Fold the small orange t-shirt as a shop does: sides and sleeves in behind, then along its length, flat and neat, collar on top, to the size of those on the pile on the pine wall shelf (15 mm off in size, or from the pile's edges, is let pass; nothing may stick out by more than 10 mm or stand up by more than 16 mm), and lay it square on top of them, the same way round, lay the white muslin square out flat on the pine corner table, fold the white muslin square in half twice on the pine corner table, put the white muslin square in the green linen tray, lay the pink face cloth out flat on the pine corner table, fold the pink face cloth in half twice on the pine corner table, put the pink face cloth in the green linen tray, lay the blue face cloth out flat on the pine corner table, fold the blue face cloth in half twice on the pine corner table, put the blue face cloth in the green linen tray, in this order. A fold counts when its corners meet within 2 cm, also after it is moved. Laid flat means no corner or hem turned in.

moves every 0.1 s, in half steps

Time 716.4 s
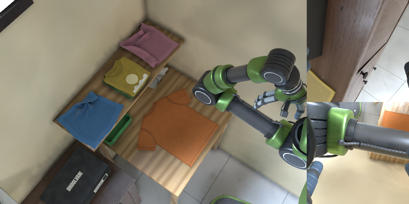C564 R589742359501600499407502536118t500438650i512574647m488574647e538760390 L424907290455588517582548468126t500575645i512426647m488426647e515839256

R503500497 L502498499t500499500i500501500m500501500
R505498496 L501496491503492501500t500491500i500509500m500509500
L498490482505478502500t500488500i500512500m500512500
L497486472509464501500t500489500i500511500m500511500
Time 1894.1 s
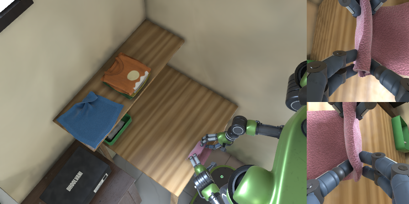C564 R547908385415552495449422536007t500487646i512509648m488511647e665840370 L533907366477553582551578464006t500517645i512494647m488494647e579841255

R485520511495500491500 L486522509493500492500
R485522511492500488500 L484522510492500488500
R483522512491500486500 L483522512489500487500
R483524512489500485500 L483524512489500485500
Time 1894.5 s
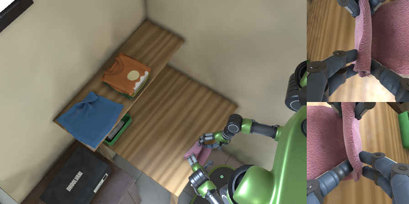C564 R545911387418556493446425539007t500487646i512509648m488511647e659843370 L531911368479557580555574461006t500517645i512494647m488495647e578844260

R485522511488500483500 L483522512489500485500
R487522511488500483500 L484522510489500485500
R487520511490500484500 L486518509489500485500
R492514507492500488500 L491514505
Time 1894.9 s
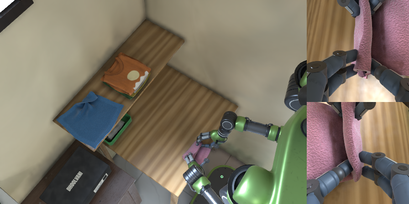C564 R542915389423563489439434543007t500486646i512509648m488511647e652846371 L529915370485564576561566456006t500517645i512494647m488495647e576846267

R495508504496500493500 L494506502496500493500
hold
hold
hold
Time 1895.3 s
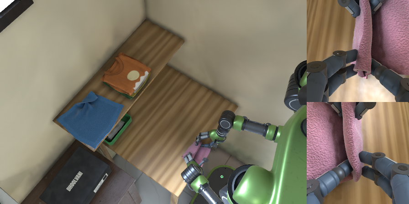C564 R542915389425565488438436544007t500486646i512509648m488511647e650847371 L528915370486565575562565456006t500517645i512494647m488495647e575847269

L502500499
hold
Ri500488495m500490496 Li500511495m500512495
R500498500t500507496i500495497m500497498 L500498500t500492497i500503497m500503497
R501494502t500493499i500510499m500510500 L498496501t500505499i500487499m500487499
R499492503t500483499i500520499m500518500 L498494501t500513500i500477499m500477499
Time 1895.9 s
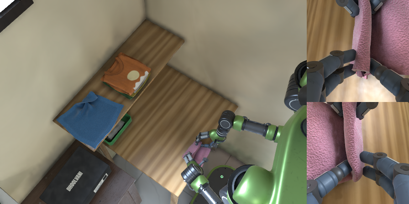C564 R542915389425565488438436544013t500484645i512513647m488515646e650847371 L528915370486565575562564456013t500519645i512488647m488489647e575847269

R497492503t500482500i500521499m500519500 L498492501t500515500i500477499m500476499
R496492501t500486500i500517500 L498492501t500513501i500483500m500482500
R494492502t500494500i500507500m500506500 L496492501t500506500i500492500m500492500
Rt500497500 Lt500501500i500498500
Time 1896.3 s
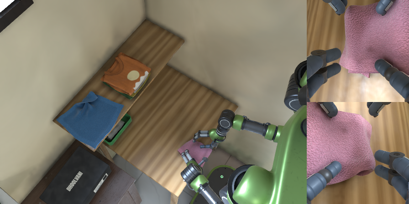C564 R541914389425565488438436544046t500468645i512531647m488531646e649847371 L528914370486565575562564455046t500532645i512469646m488469646e575847269

R496494501 L497494503
R496492501t500499500 L499494503
R495492504t500501500 L497492503
R495492504
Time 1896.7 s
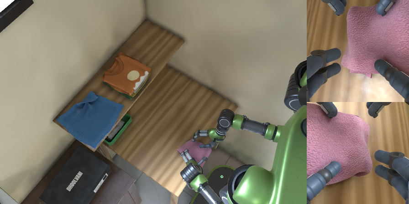C564 R540913390425565488438436544046t500468645i512531647m488531646e649847372 L527913371486565575562564456045t500532645i512469646m488469646e575847270

R497494503 L496492501
R498494501
L500496500
hold
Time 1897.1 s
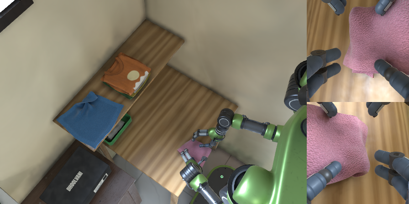C564 R540912390425565488438436544045t500468645i512531647m488531646e649847372 L527913371486565575562564456045t500532645i512469646m488469646e575848270

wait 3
R500500500 L500500500
hold
L500502500
R499500498
hold
hold
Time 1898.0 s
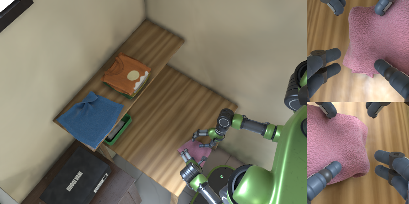C564 R540912390425565488438436544045t500468645i512531647m488531646e648848372 L527913371486565575562564456045t500532645i512469646m488469646e575848270

R500500500
hold
R510500499 L507498496
R527498497 L516496486
R543498496 L526496478
R553496495 L535496473
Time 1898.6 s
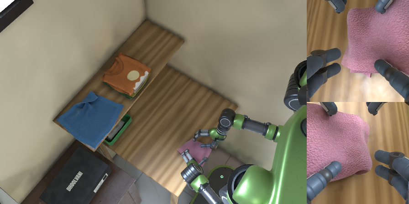C564 R542912390425565488437436544045t500468645i512531647m488531646e651847370 L528912369486565575562564456045t500532645i512469646m488469646e576847268

R555496494 L539496472
R556496491 L539494472
R553498488 L538498470
R551500483501500502500 L540500469501500502500
